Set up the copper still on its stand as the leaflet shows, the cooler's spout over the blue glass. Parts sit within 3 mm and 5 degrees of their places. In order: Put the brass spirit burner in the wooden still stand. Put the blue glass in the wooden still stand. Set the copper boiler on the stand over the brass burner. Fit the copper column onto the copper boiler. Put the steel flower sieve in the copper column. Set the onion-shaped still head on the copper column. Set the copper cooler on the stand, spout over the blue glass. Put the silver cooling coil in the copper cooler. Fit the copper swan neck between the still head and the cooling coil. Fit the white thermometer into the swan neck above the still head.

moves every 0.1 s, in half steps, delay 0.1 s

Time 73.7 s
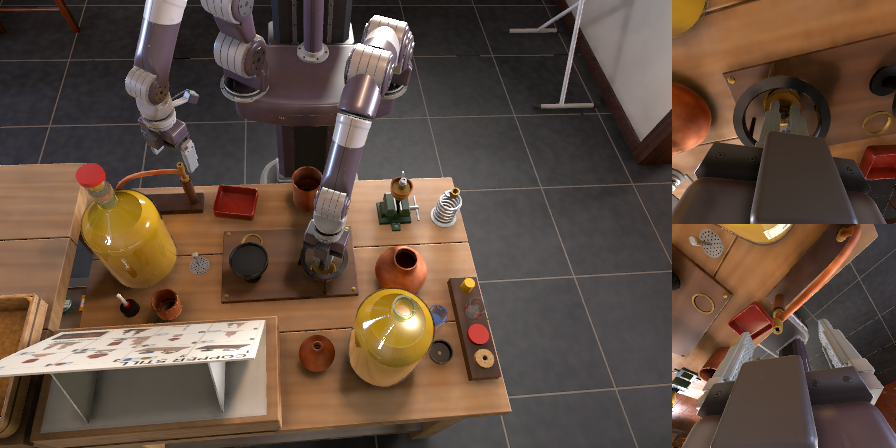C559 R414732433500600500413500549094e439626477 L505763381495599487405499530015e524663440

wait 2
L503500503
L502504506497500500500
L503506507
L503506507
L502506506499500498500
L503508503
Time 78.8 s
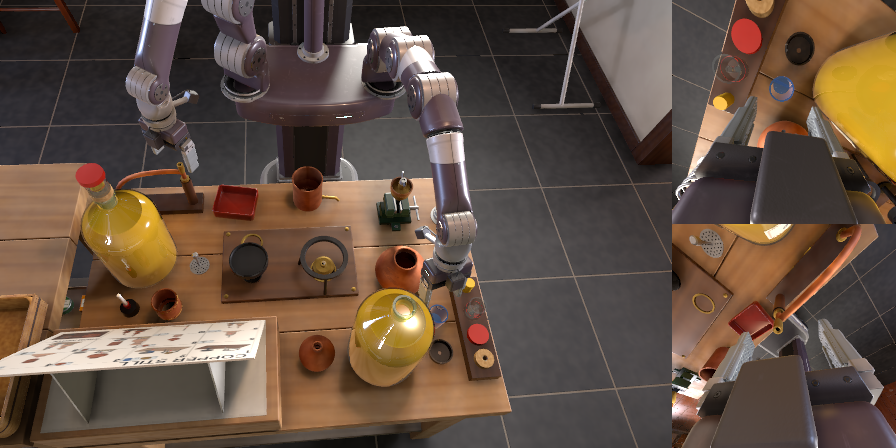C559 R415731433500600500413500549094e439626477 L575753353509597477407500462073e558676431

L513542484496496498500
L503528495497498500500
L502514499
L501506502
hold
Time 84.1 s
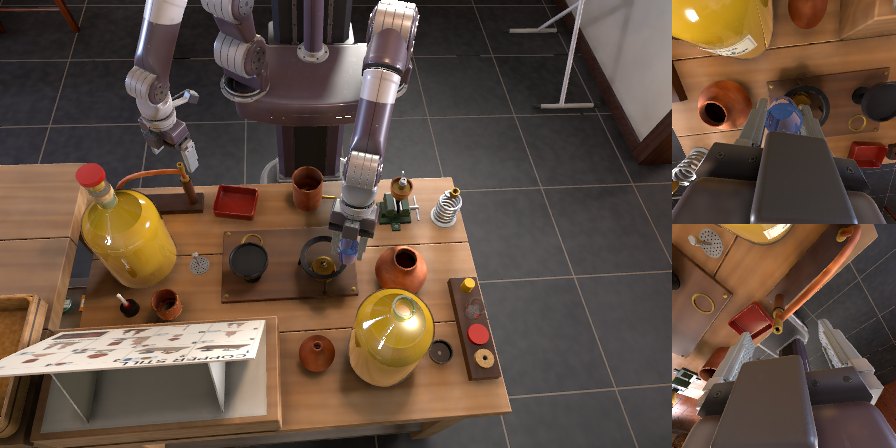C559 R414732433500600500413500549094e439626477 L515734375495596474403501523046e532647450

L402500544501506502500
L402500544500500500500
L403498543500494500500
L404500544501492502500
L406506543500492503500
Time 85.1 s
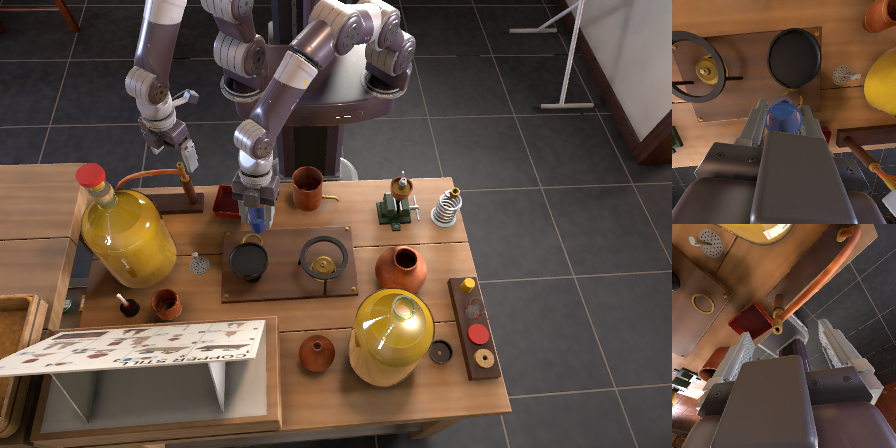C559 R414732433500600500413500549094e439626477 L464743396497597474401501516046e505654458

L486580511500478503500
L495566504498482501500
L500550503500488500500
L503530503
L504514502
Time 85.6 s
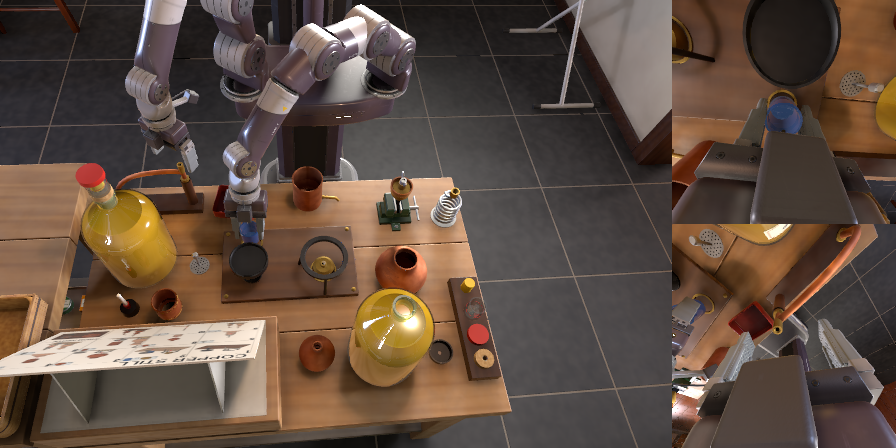C559 R414732433500600500413500549094e439626477 L459763399500597474400500499046e497666455

L503504500
L501500502
hold
L501498502
hold
hold
L501498502
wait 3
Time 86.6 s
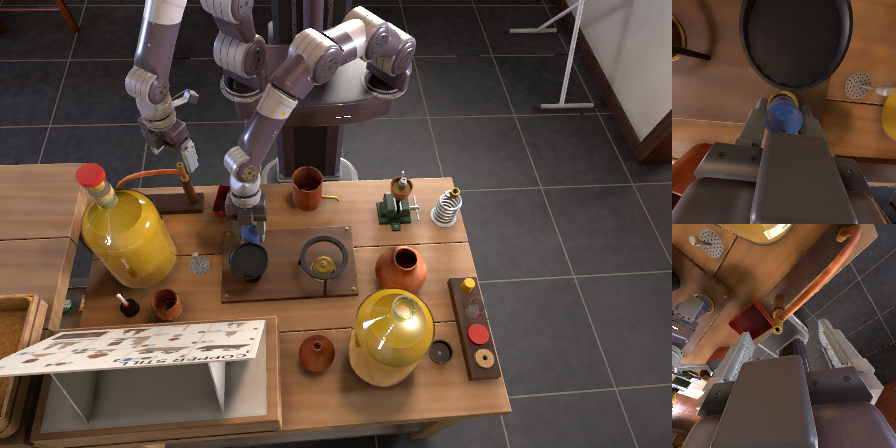C559 R414732433500600500413500549094e439626477 L459765399500597474400500498046e497668454

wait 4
L504498502
hold
hold
hold
L501500502
L500504503
L500508503498500501500
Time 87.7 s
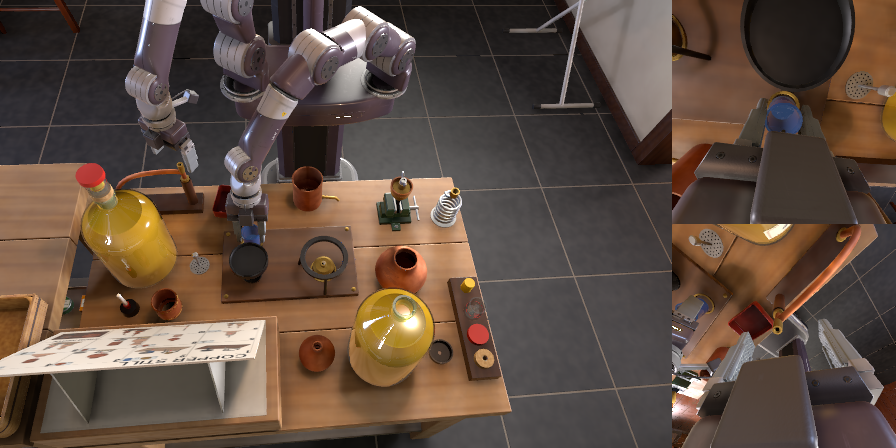C559 R414732433500600500413500549094e439626477 L459766399500597474400500498046e497668454

L501508502
L501508502
L501508502
L501508502
L501508502
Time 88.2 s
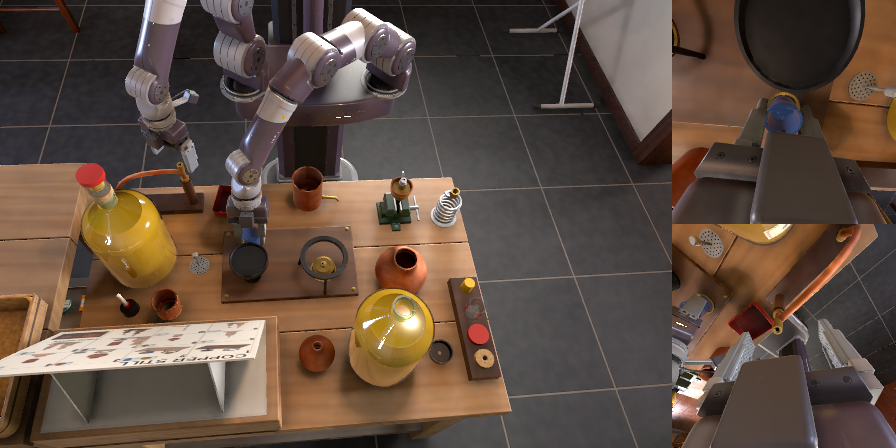C559 R414732433500600500413500549094e439626477 L459768399500597474400500498046e497669454

L501498502
hold
hold
hold
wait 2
L503498503500500500514
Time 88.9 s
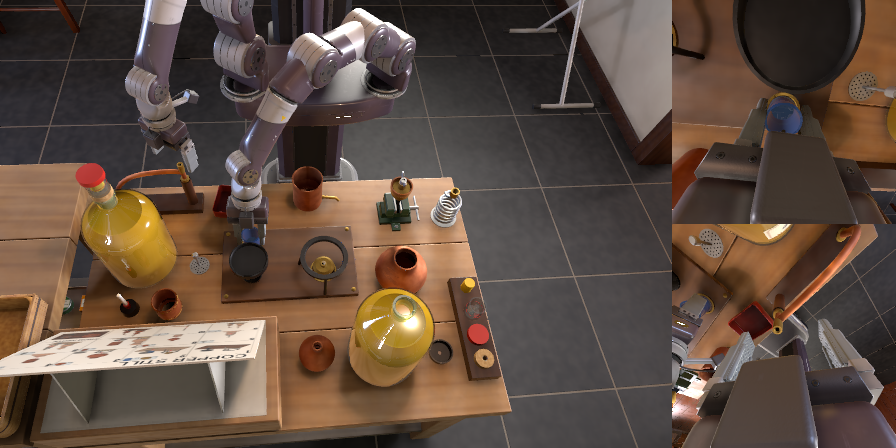C559 R414732433500600500413500549094e439626477 L459768398500596474400499498046e496670453

hold
hold
hold
L501470502
R504496502 L504442502
R519480495498492501500 L523426502503500500500
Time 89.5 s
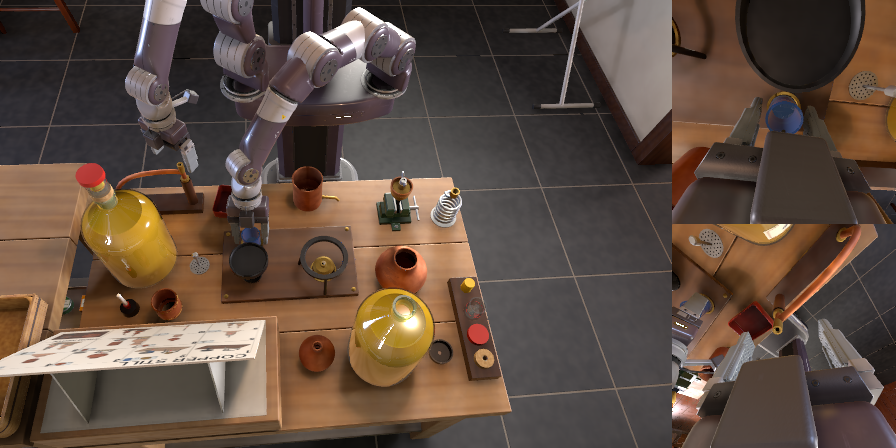C559 R414732433500600500413500549094e439626477 L459766399500596474400500499060e497668454

R537468488497484503500 L548422502506500501500
R559472481494476502500 L575434504508498501500
R575484472494468502500 L592452505508496501500
R583494469494466502500 L599462505508494501500
R583500469493466501500 L602468502508492501500
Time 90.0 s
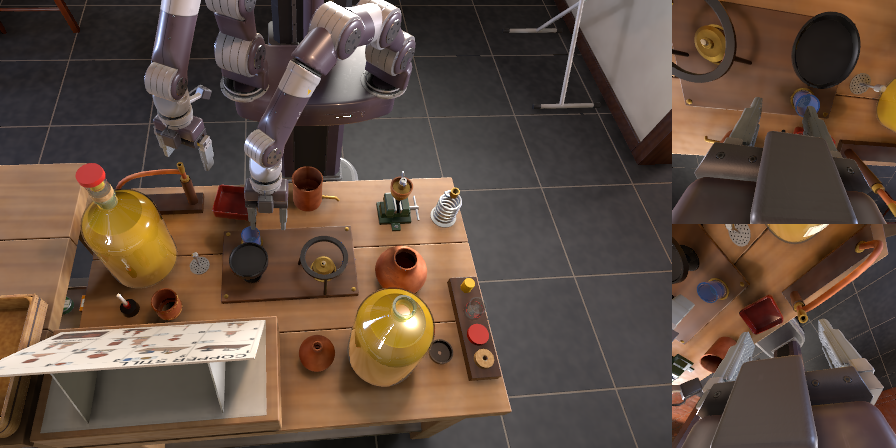C559 R426726428498600497406499533094e445624480 L474749399499598478400498497060e509653457

R586504469493464498500 L603472504508492501500
R589506467493464498497 L605472505507490502500
R593508466492464499500 L605472502507490502500
R596508466492464499495 L603472504507488502500
R598508465493466498500 L605474505507486502500
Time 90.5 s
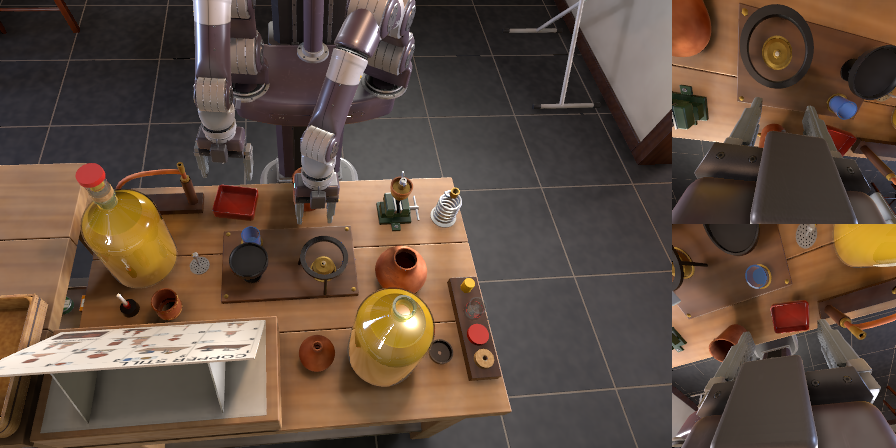C559 R450728419499600490400499500091e451625477 L502741400498599485401496489060e525642460

R599508463492468496500 L605474505506486501500
R601508462492470496500 L604474508504486499500
R601508462492472496497 L604474514503486497500
R599508463491474495500 L603478525505486496500
R599508463492476493500 L602480533505486496500
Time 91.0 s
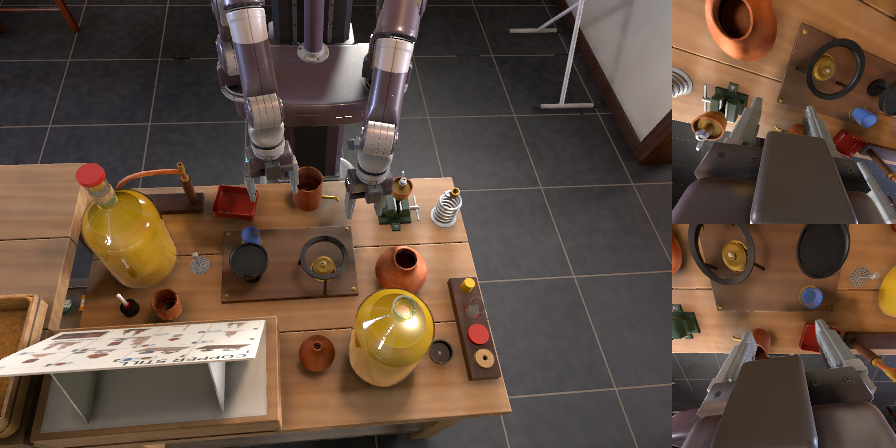C559 R478730408504599484405499470086e460628468 L530734401498599489403495476060e539637464

R601508462493478495500 L597484543505484496500
R601508462492478496500 L594488552505484496500
R599508463491480495500 L590492561506484498500
R599508463492482493497 L584494568504484499500
R599508463492484493497 L579496575504482499500
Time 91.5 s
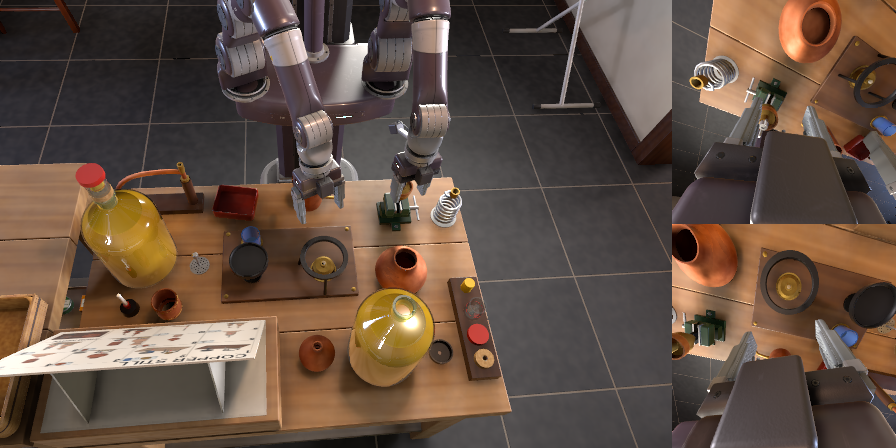C559 R506733398511597479413499451086e472635459 L557730414500600493407497463060e549632473

R598508462492486493500 L576498578506482498500
R598508462492486493500 L574500579506480498500
R598508462492486493500 L571504579504478499500
R598512462494488492500 L570514577504476499500
R596516463494490492500 L568526574507476499500
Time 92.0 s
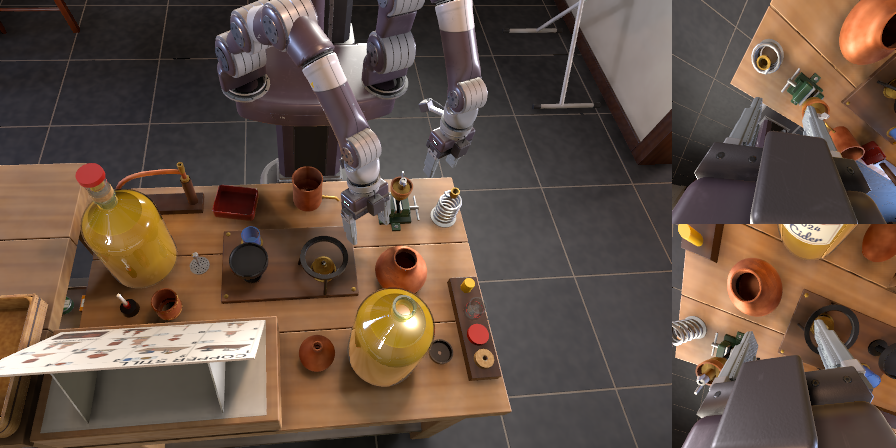C559 R533735388518595475421499439083e486647450 L577730434500600496416498447060e554629485

R586524466493490495500 L555542561506482501500
R573530472493492495500 L539554548504488499500
R546536481495496494500 L522554531504494499500
R522536490496498495500 L510544515
R506526495 L502528509
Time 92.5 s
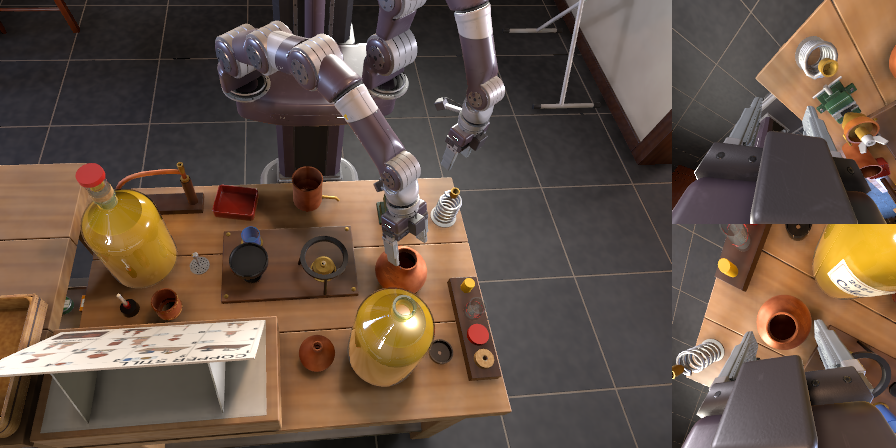C559 R555743380524593473425500433083e498666443 L591744449499600500424499435060e563633482

R500514500 L499514506
R498504501
R498500501 L498500501
hold
hold
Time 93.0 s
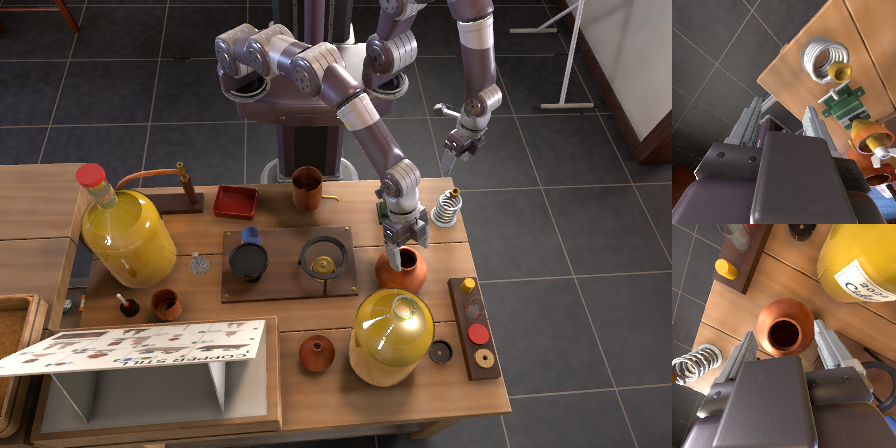C559 R556746379525593472426500433083e499667443 L591747450500600500424500435060e564634481

hold
hold
hold
R496496501 L496498501
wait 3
R501514502
R505530503499498498500
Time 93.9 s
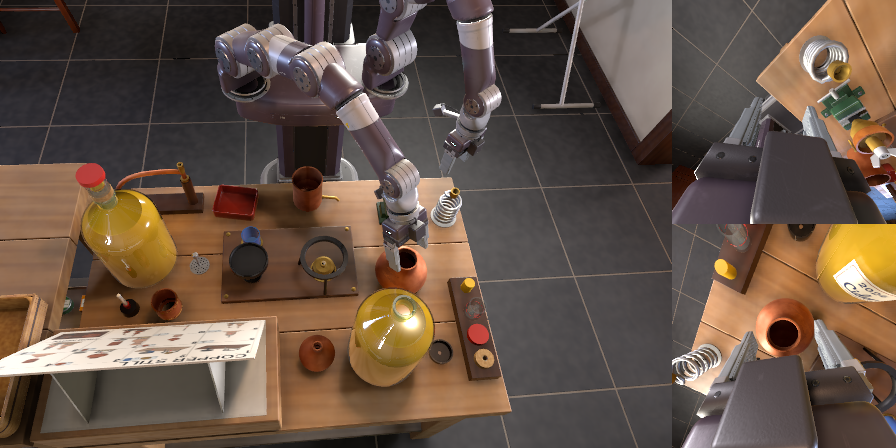C559 R556747379525593472426500433083e499667443 L591747449500600500424500435060e564634481

R504534502
R501532502
R500526503
R498518504
R497510503
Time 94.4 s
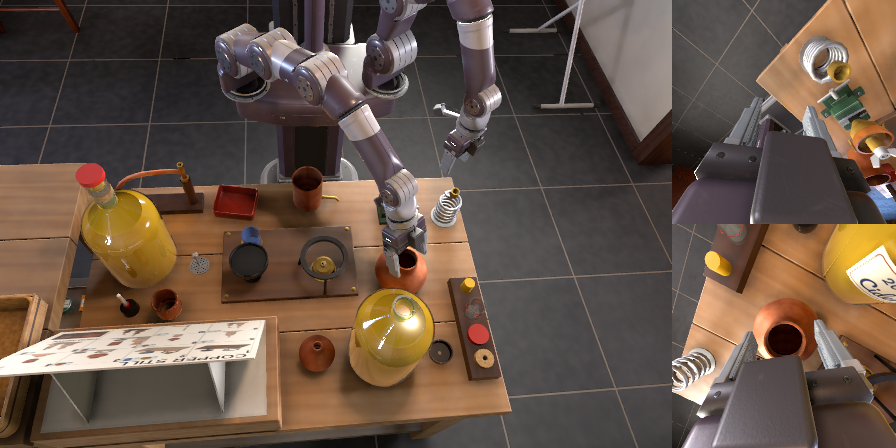C559 R557755379525593472426500433083e500672442 L591747449500600500424500435060e564634481

hold
hold
R498496501500500500467
hold
hold
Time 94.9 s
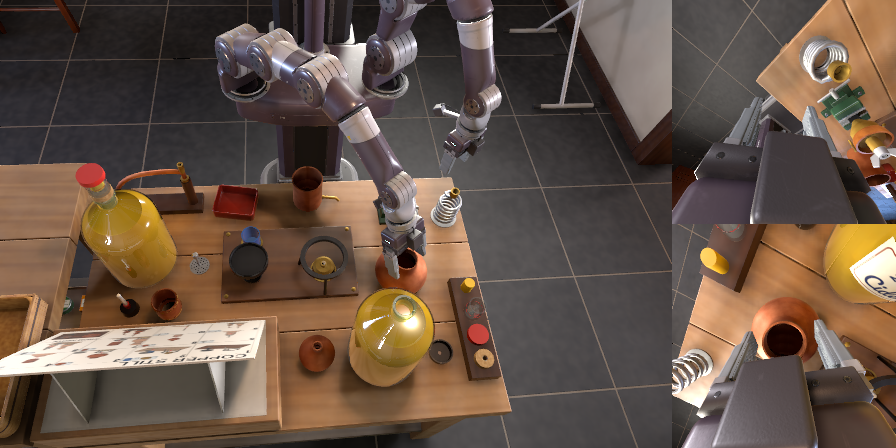C559 R557756379525593472426500432081e500672441 L591747449500600500424500435060e564634481

hold
hold
hold
R497472503
R496442501
R490414500499502498500
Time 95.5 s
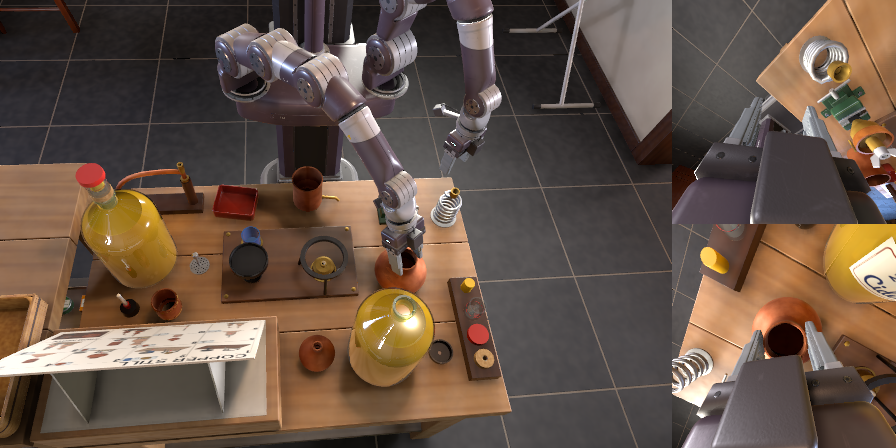C559 R557755379525593472426500432059e500671442 L591747449500600500424500435060e564634481

R479400499499504498500
R462400497499506498500
R443412497500508500500
R425428496500512500500
R412444497499514498500
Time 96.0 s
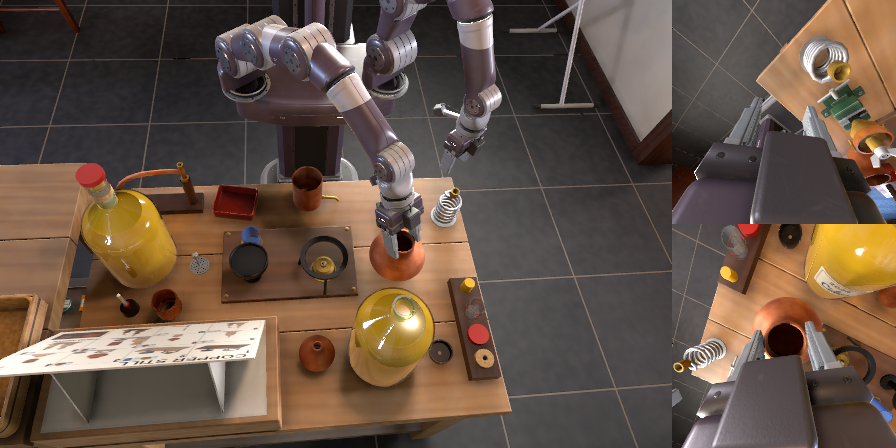C559 R549732379524593471423500436059e493656446 L591747449500600500424500435060e564634481

R403456499500516500500
R399466502500518500500
R397478506500518500500
R398488511500516500500
R409504512501516502500
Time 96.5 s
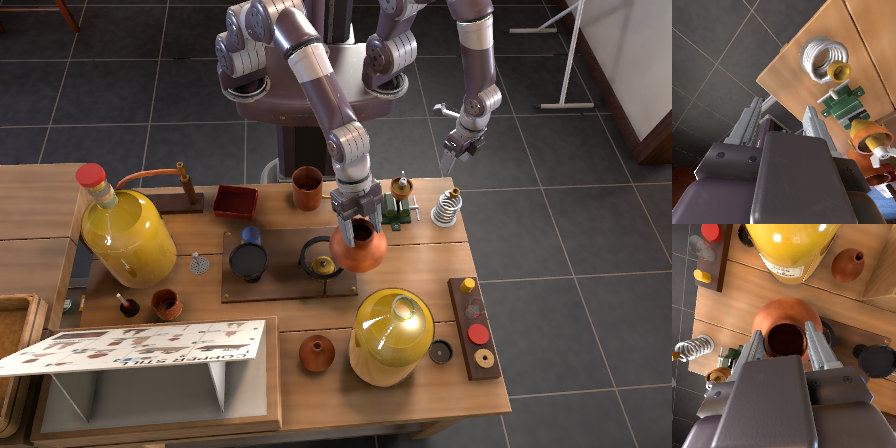C559 R523722378520592468414501448059e478642452 L591747449500600500424500435060e564634481

R425520509501514502500
R453532505500508500500
R478534505500504500500
R493524503
R495512504
